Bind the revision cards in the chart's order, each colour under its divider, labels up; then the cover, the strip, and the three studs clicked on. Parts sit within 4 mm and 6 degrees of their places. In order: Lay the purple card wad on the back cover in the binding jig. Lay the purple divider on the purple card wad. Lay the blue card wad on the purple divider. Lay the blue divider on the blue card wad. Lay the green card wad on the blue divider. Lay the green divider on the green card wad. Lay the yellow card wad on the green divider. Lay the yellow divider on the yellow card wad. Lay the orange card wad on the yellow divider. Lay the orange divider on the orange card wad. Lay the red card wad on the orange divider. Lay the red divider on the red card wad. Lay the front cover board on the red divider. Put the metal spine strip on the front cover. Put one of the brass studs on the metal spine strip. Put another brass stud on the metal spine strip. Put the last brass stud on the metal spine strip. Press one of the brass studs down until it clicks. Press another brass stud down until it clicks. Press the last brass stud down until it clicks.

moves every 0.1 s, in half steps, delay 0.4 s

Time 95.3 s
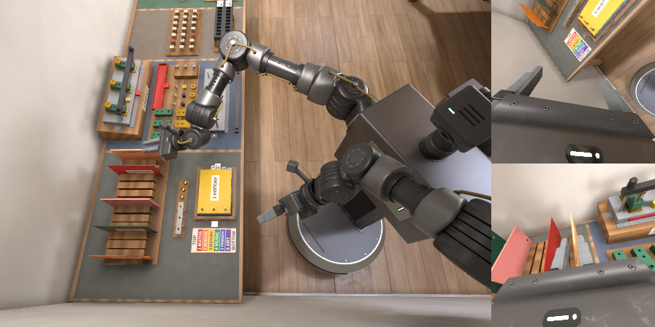C567 R399732361406535501501500600017e485680421 L511698292440578485568561541110e579607260

R503530500500500500483
hold
hold
R500500500
hold
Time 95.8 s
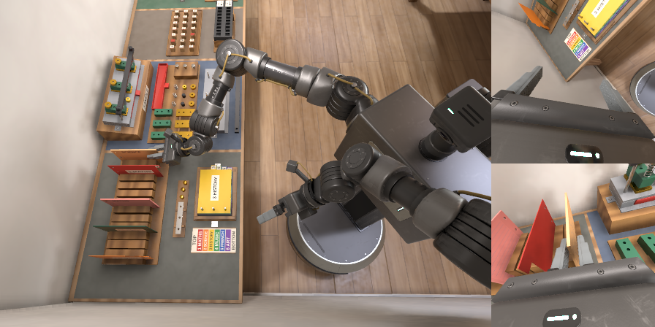C567 R399746361406535501501500600017e483685417 L511698292440578485568561541110e579607260

hold
R500498500
R502484499
R504462499
R510424499
R517390498e518466530
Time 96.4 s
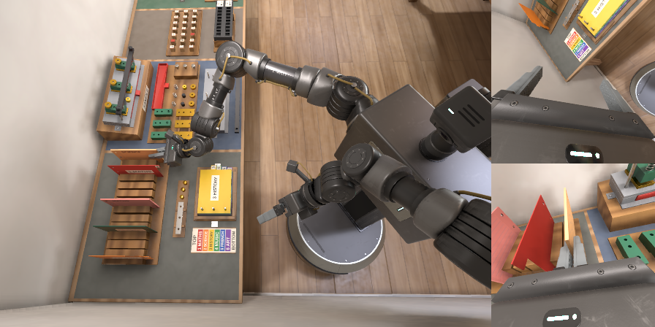C567 R399747361406535501501500600004e483685417 L511698292440578485568561541110e579607260

R526368499e513458528
R534364497496498501500e515454524
R545378491486488499500e528466542
R554400483473476497500
R556434479462468493500
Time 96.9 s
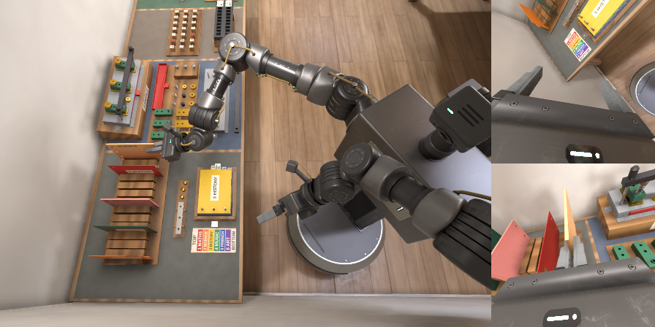C567 R402728361406535501501500600004e486679423 L511698292440578485568561541110e579607260

R553460476457464490500
R550480473454462487500
R549490471454460484500
R547496472457460481500
R550500473459460477500
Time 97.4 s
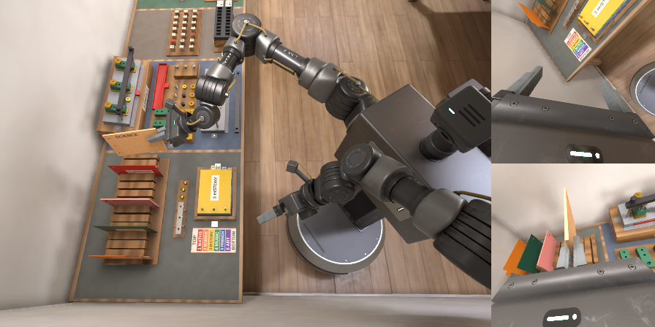C567 R414708358410536476484522596004e496676437 L511698292440578485568561541110e579607260

R552504474461460473500
R552508474464460470500
R552510474467460468500
R552514474470460465500
R552518474475462461500
